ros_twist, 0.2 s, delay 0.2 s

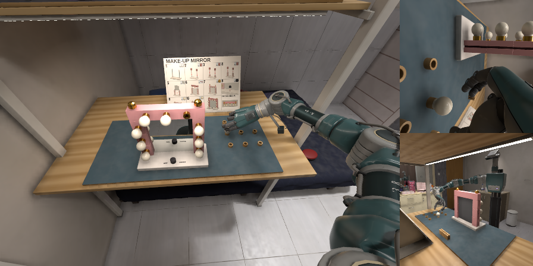R 623 -335 90, 68 21 -70, -30 96 -1, 59, tips 15 10 124, 24 84 125, 6 83 125, -10 40 66, -21 40 59. Base. Head -17 45. Camera 131 -29 590, 68 -21 -71, -29 -96 0

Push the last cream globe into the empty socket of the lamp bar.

twist: {linear: {x: 0.026, y: 0.006, z: -0.069}, angular: {x: 0.00, y: -0.01, z: 0.03}}
gripper: {position: 0.045}
thumb: {thumb_x: 0.000, thumb_y: 0.011, thumb_z: 0.000}
index: {index_x: 0.000, index_y: -0.016, index_z: 0.000}
middle: {middle_x: 0.000, middle_y: -0.015, middle_z: 0.000}
ring: {ring_x: 0.000, ring_y: 0.000, ring_z: 0.000}
little: {little_x: 0.000, little_y: 0.000, little_z: 0.000}
cmd_vel: {linear: {x: 0.000, y: 0.000}, angular: {z: 0.00}}
head: {pan: 0.00, tilt: 0.00}
